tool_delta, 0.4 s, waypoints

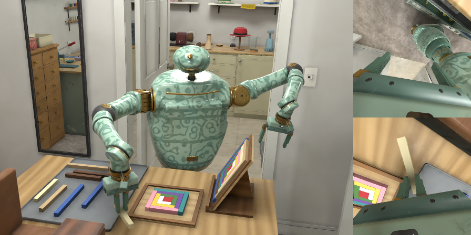R -177 731 1123, 0 100 0, -88 0 -47, 16. L 468 695 1643, -19 96 19, -98 -19 0, 110. Base. Camera 806, 1 33 94, 100 -2 0

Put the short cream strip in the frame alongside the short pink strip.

R500430499500499450493 L500500500 B500500500
